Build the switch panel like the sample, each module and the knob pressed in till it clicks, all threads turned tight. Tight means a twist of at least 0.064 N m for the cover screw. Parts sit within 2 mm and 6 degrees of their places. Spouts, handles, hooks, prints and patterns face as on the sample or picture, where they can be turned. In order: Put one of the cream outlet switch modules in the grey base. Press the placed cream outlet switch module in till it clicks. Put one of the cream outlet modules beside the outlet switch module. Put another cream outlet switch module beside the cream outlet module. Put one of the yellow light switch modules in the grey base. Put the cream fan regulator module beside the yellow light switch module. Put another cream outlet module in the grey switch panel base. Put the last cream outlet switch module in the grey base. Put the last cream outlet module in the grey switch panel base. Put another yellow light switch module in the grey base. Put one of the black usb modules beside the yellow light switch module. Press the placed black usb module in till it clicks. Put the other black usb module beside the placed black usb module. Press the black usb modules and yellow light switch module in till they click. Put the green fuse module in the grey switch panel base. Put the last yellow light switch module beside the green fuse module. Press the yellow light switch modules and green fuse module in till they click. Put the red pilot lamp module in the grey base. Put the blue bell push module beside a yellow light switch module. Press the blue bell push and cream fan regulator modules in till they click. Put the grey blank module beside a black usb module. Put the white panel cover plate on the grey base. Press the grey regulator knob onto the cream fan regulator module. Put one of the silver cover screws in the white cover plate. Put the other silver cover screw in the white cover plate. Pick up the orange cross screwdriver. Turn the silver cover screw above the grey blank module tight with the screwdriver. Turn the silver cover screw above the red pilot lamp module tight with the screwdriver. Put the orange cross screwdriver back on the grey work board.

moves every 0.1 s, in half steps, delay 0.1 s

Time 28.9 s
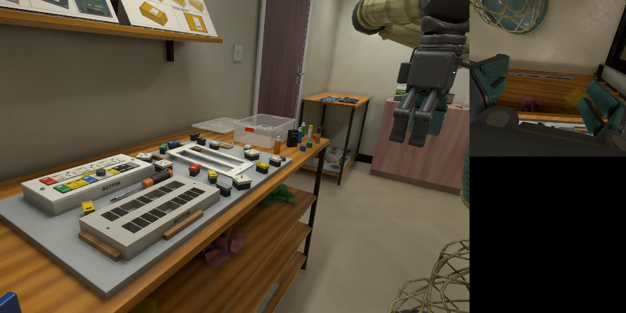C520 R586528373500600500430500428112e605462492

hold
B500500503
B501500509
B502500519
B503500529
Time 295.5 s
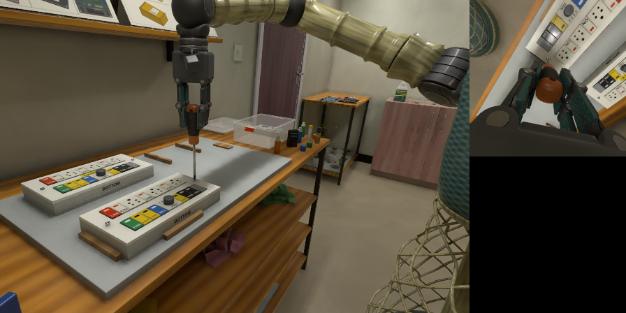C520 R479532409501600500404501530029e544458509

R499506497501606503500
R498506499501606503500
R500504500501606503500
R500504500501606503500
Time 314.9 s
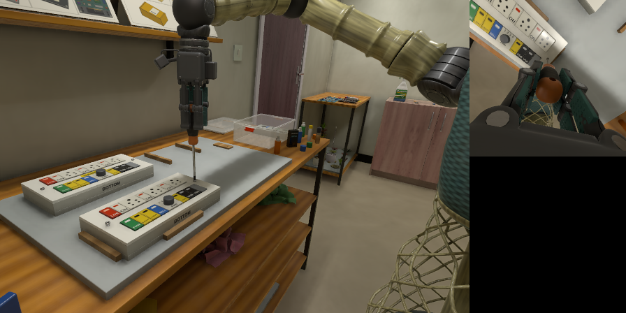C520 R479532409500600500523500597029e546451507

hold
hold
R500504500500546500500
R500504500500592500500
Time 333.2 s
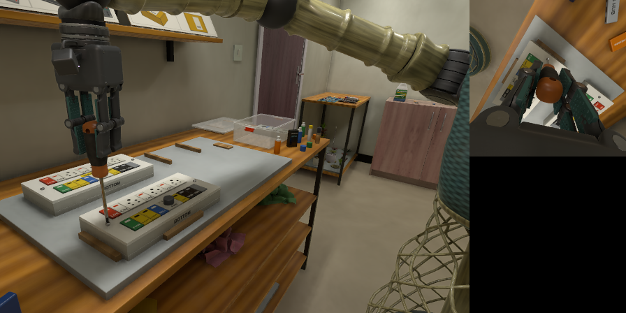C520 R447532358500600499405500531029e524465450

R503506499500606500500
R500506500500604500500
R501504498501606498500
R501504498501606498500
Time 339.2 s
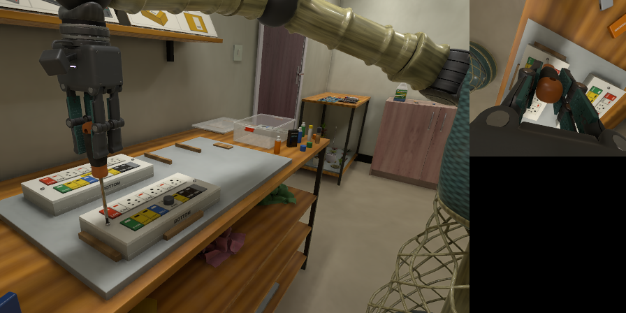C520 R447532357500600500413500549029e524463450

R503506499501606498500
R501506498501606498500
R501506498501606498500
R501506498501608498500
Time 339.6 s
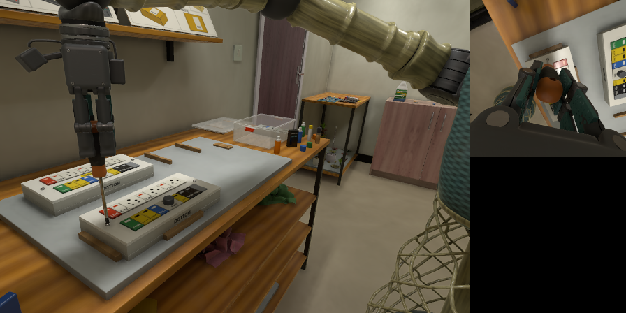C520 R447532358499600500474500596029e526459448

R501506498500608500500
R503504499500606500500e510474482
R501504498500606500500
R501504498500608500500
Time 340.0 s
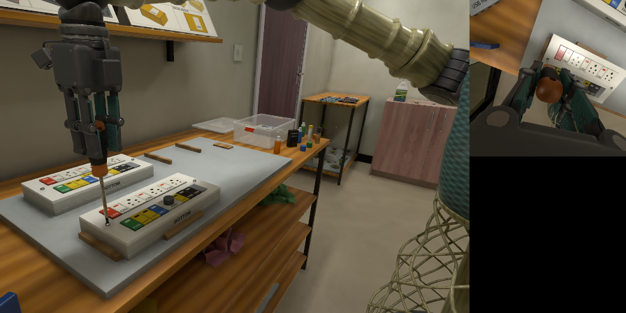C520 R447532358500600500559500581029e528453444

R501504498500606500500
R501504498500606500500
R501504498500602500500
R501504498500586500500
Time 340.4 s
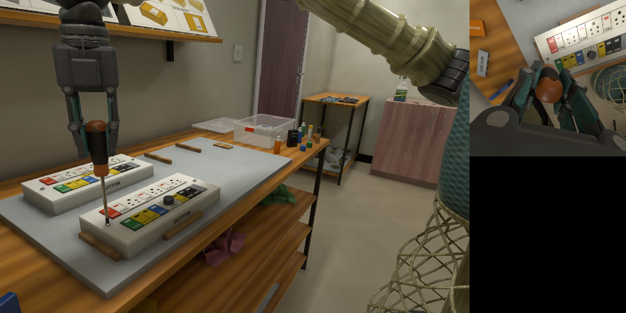C520 R447532358500600500597500524029e530449441

R501504498500566500500
R501504498500536500500
hold
hold
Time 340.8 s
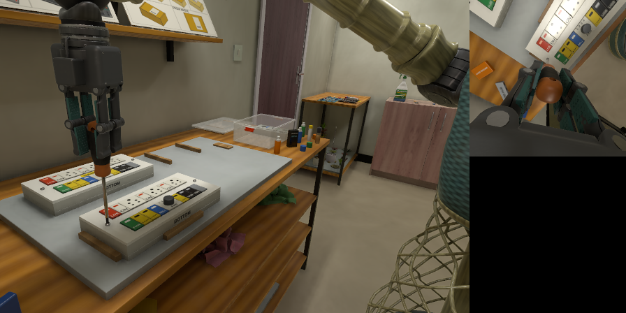C520 R447532357500600500597501476029e532446437

R500496500
R500490500498498499500
R501488498498476499500
R501494498500450500500
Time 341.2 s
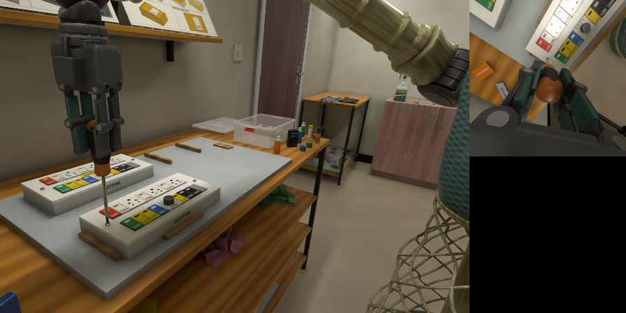C520 R447532357500600500597500476029e532445438

R500500500500426500500
R500500500500406500500
R499500502500398500500
R502500501500396500500
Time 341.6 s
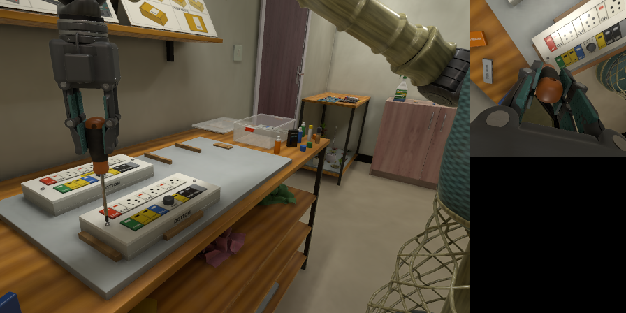C520 R447531357500600500596500529029e530449441

R503500499500396500500e491518514
R500500500500396500500
R500498500500396500500
R500500500500396500500
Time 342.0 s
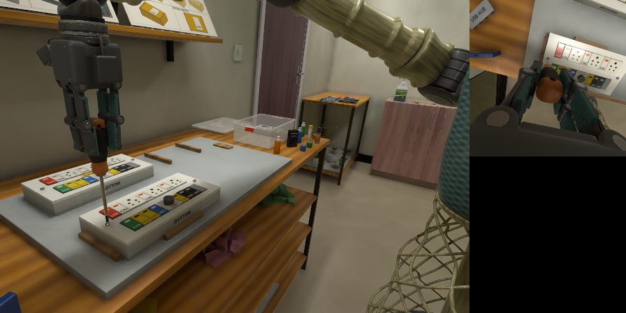C520 R447531357500600500546500589029e528454445

R502500501501396498500
R502500501501396498500
R501500498498396499500
R501500498498396499500
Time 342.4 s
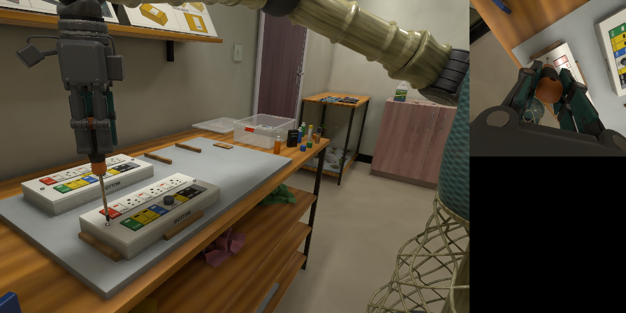C520 R447531357500600500469500595029e526459447

R500498500500396500500
R502500501500394500500
R502500501500394500500
R500500500500396500500
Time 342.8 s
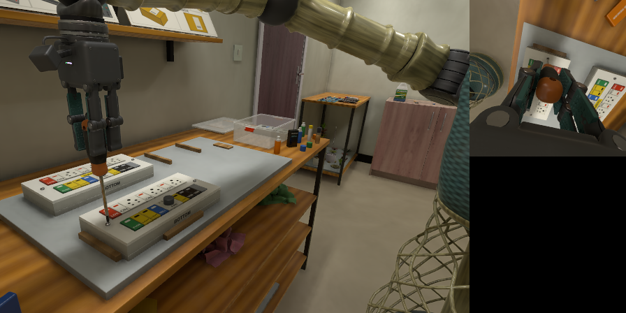C520 R447531357500600500410500544029e524464450

R501500498500396500500
R503500499500396500500
R502498501500396500500
R500498500501396498500
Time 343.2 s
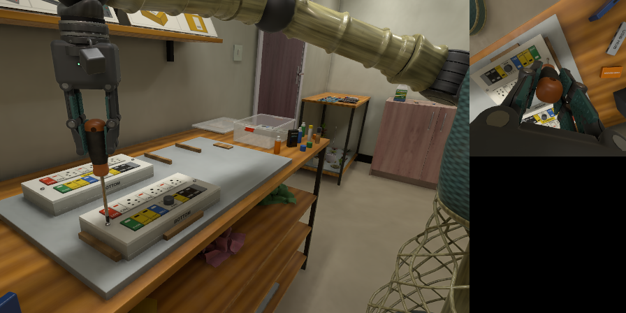C520 R447531357500600500406500467029e523468451

R500500500501396498500
R501500498500400500500
R502500501500416500500
R502500501500436500500
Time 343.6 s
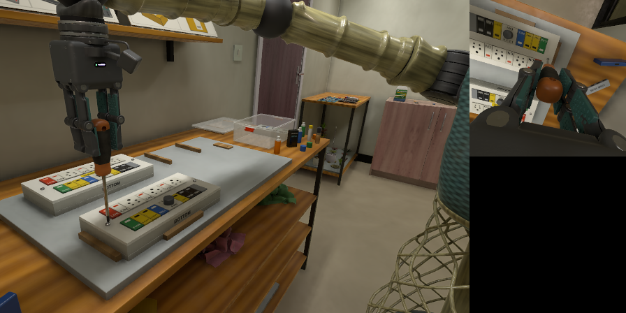C520 R447531357500600500456500410029e522471452

R500508500500464500500
R501512498500492500500
R503510499500524500500
R502506501501550498500
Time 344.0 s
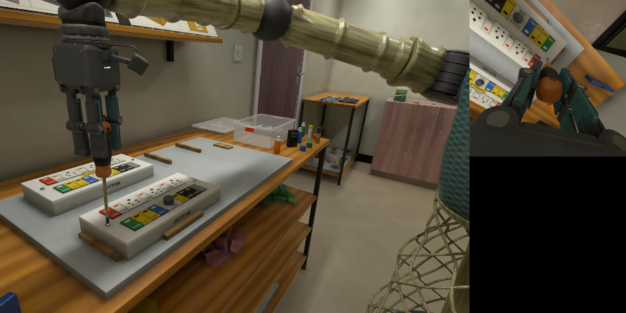C520 R447532357499600500484500401029e522473453

R500506500501576498500
R501506498501596498500
R501506498503604499500
R501506498503606499500
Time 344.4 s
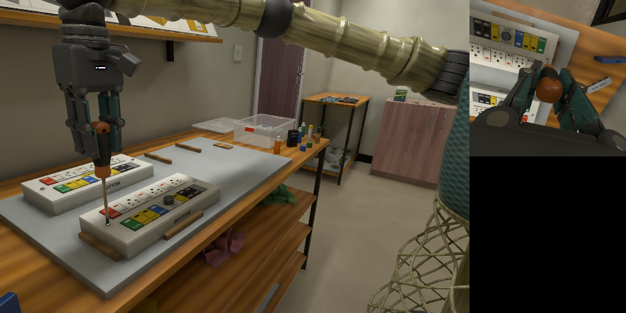C520 R447532358500600499436499423029e522471452

R502506501501608498500
R502506501500608500500
R502506501501606498500
R501506498503608499500
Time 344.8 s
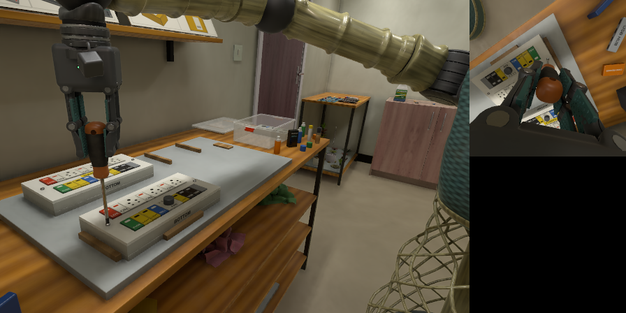C520 R447532358499600499400499491029e523467451

R501506498503608499500
R501506498501606498500
R500506500501608498500e507476486
R503506499500606500500
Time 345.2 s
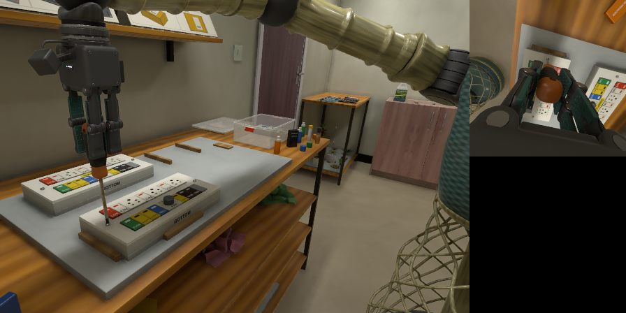C520 R447532357500600499431500572029e525462449

R503506499502606501500
R501506498501606498500
R500506500501608498500
R501506498501608498500
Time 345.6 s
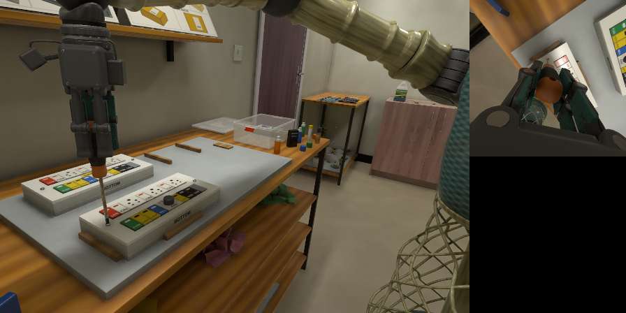C520 R447532357499600500493500600029e526458447

R503506499500608500500
R501504498500606500500
R501504498501606498500
R501504498501606498500
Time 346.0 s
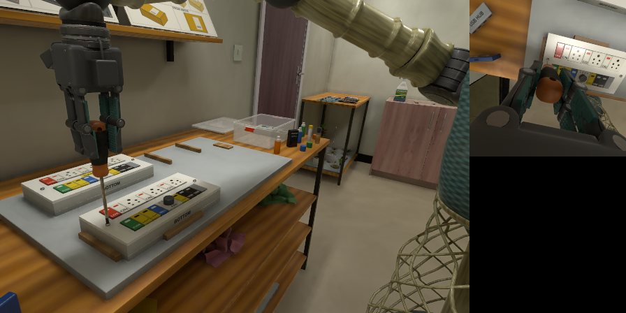C520 R447532358499600500567501575029e528453444

R501504496500606500500
R501504498500604500500
R501504498500586500500
R501504498500564500500
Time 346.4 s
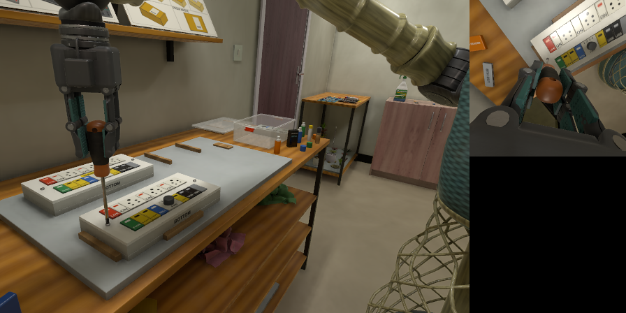C520 R447532358500600500600500505029e530448440

R501504498500536500500
R501504498500514500500
hold
hold
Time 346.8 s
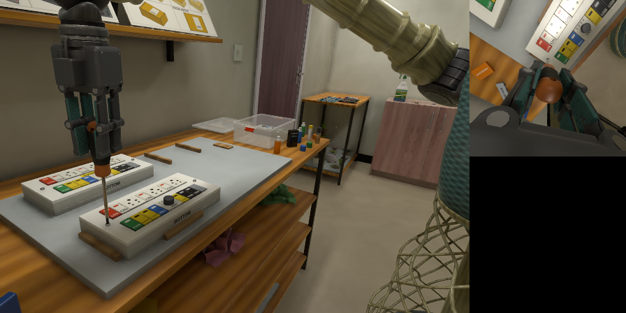C520 R447532357500600500597500476029e531446438

R501496498
R501490498498496499500
R501488498498476499500
R502494501500452500500
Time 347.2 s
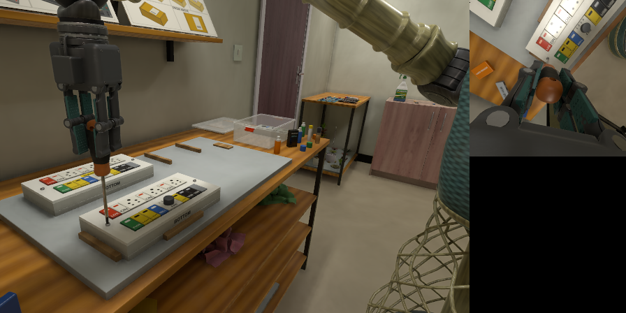C520 R447531357500600500598500479029e531446438

R500498500500426500500
R499500502500406500500
R499500502500398500500
R502500501500396500500
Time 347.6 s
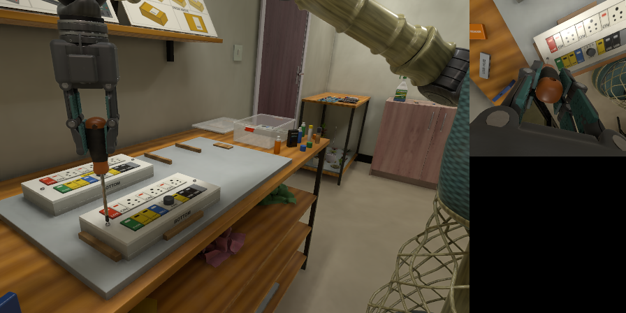C520 R447531357500600500592500538029e530449442

R501500498500396500500
R501500498500396500500
R501500498498394499500
R502500501499394497500
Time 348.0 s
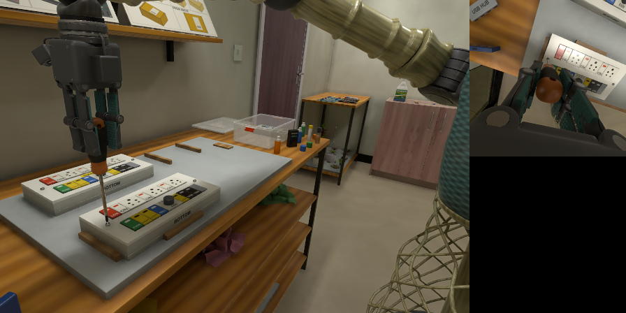C520 R447531357500600500538500593029e527455445

R501500503500396500500
R500500500500396500500
R501500498500396500500
R501498498500396500500
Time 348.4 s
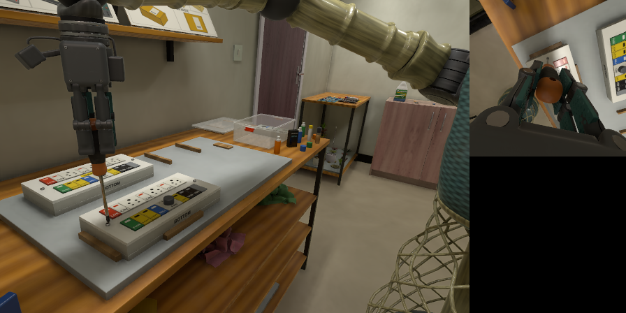C520 R447531357500600500460500592029e525460448

R502500501500396500500
R502500501500396500500
R500498500500396500500
R501500498501394498500
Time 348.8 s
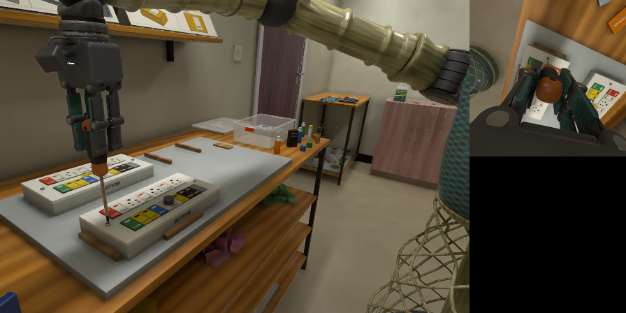C520 R447531357500600500407500536029e524464450

R503500499501396498500
R500500500500396500500
R500500500498396499500
R502500501500396500500
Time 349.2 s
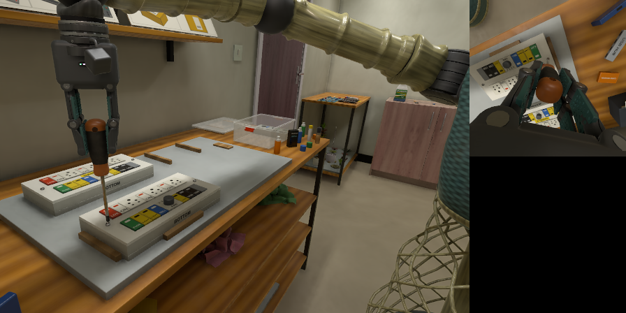C520 R447531357500600500409500458029e523468451

R500498500500394500500
R502498501500398500500
R503500499500416500500
R501502498501436498500
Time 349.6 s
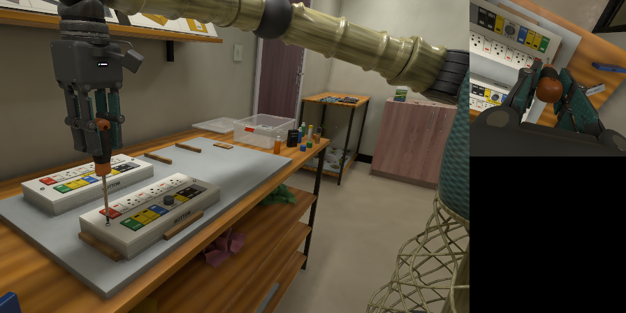C520 R447531358500600500463500407029e522472452

R501506498501466498500
R501512498500494500500
R500512500499534502500
R500512500500568500500
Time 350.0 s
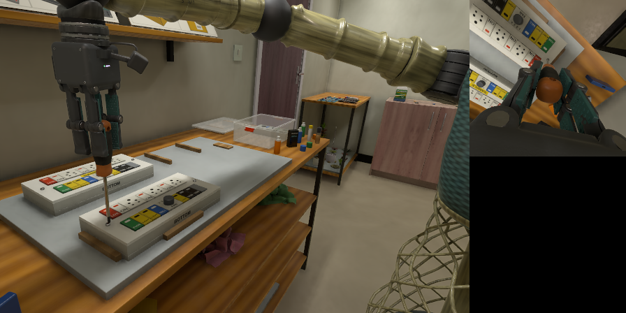C520 R447531357500600500480500402029e521473452

R498512499500590500500
R498512499500600500500
R500512500499604502500
R500512500501606503500
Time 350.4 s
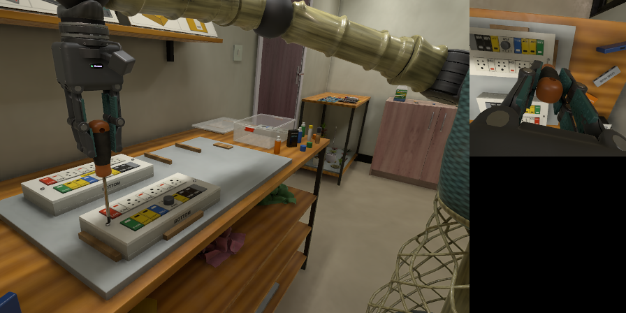C520 R447531358500600500423500436029e522471452

R498512499502606501500
R498512499500606500500
R498512499499606502500
R498512499501604503500e506480494
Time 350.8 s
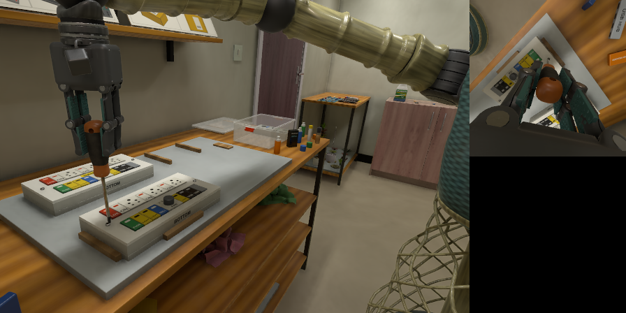C520 R447531358501600500400501509029e523467451

R499512497501606503500e507478492
R499512497501606503500e507478492
R498512499501606503500
R497512501502604501500
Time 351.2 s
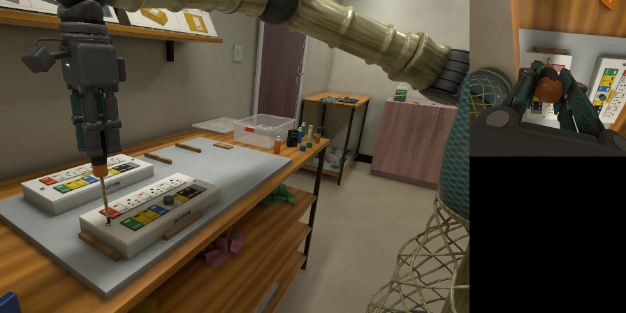C520 R447531357500600500436500577029e524463449

R497512501502604501500
R500512500501606503500
R500512500501606503500
R498512499502606501500
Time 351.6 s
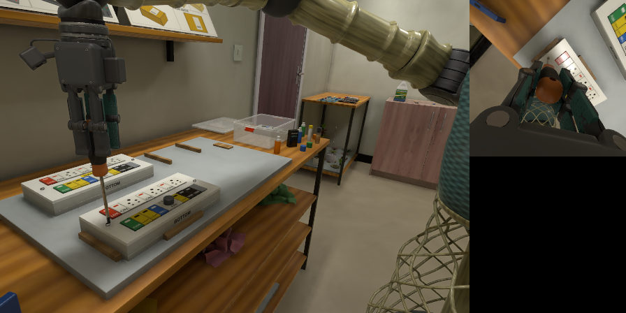C520 R447532357500600499509501600029e526459447

R498512499502606501500
R500510500504608501500
R500510500502610501500
R499510502503610499500
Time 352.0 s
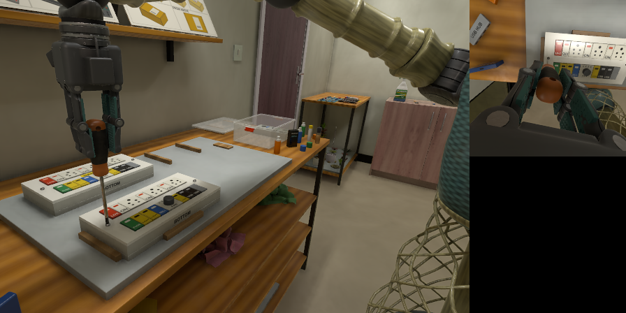C520 R447532357500600499577501564029e528454444

R500510500503608499500
R500510500503598499500
R502510501503578499500
R500510500503544499500
